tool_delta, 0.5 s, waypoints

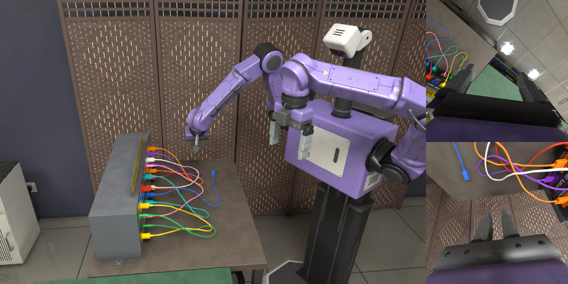R -69 638 1232, -12 79 60, -98 0 -19, 23. L 215 412 778, 0 100 0, 59 0 -81, 94. Camera 821, 1 46 89, 100 -1 0

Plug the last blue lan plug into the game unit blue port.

R555420582518501521500 L500500500
